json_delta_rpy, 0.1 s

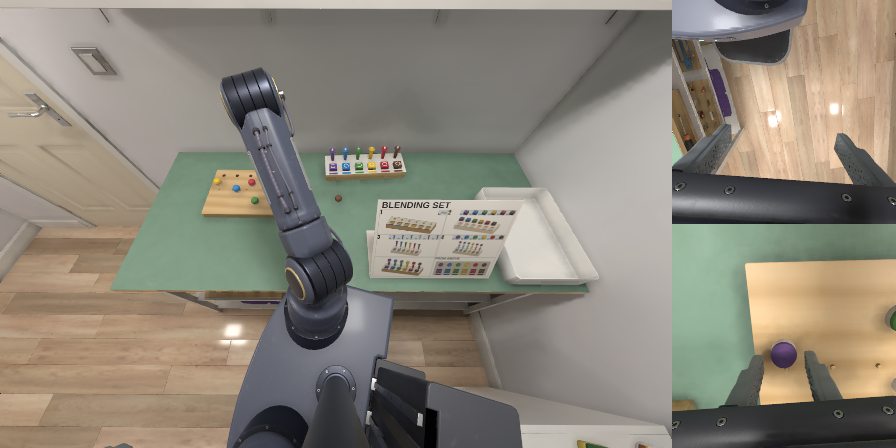R 332 -575 867, 3 -7 -100, 95 31 0, 43. L 279 209 1109, 0 0 -100, 0 100 0, 110. Base. Head -75 60. Camera -11 -66 1588, 13 -48 -87, -97 -26 0

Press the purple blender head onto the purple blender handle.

{"right": {"position": {"x": 0.6, "y": -0.3, "z": -4.8}}}
